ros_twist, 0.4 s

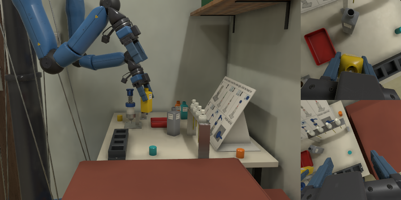R 540 -175 396, 50 5 -87, 9 -100 0, 94. L 482 143 178, 43 -13 -89, -30 -95 -1, 48. Base. Camera 829 -1162 466, -24 95 -22, 97 25 -1

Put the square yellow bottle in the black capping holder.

right_twist: {linear: {x: 0.000, y: 0.000, z: 0.000}, angular: {x: 0.00, y: 0.00, z: 0.00}}
right_gripper: {position: 0.094}
left_twist: {linear: {x: -0.028, y: -0.240, z: -0.007}, angular: {x: -0.02, y: 0.01, z: -0.65}}
left_gripper: {position: 0.043}
cmd_vel: {linear: {x: 0.000, y: 0.000}, angular: {z: 0.000}}
